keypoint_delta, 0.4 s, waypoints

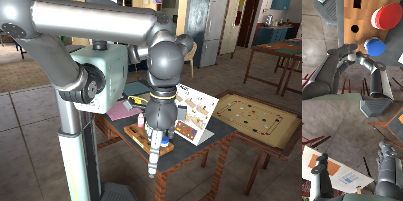R 34 346 413, 0 100 0, 22 0 98, 126, tips 0 -75 145, 23 74 147, 0 74 147, -23 74 147. L 52 665 869, 1 100 0, 79 -1 61, 17, tips 0 17 144, 23 3 144, 0 -17 147, -23 2 144. Base. Camera 1565, 2 45 89, 100 -4 0

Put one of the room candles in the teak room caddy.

R500500501500499499500499499 L500508501490500490512499507t500493498m500512496r500500500 B500500500
